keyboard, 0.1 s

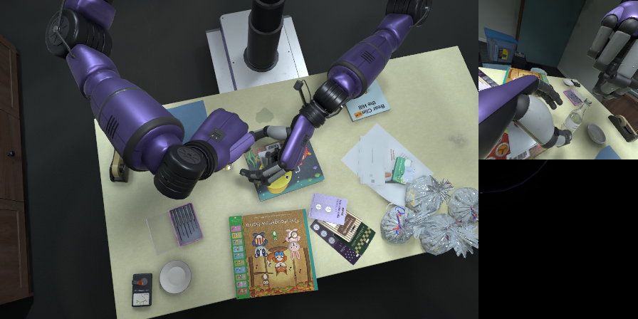R -59 913 271, 0 100 0, 54 0 84, 17, tips 27 58 218, 41 102 220, 11 101 219, -18 73 103, -38 72 94. L 32 1051 276, -85 53 -4, -4 0 100, 85, tips 26 -26 218, 41 -137 219, 11 -138 219, -17 -71 116, -37 -69 104. Camera 1157, 0 97 25, 100 0 0

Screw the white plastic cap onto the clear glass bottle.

R> x15 L> a9 f3 s1 x2 thumb 0 -2 0 index 0 1 0 middle 0 1 0
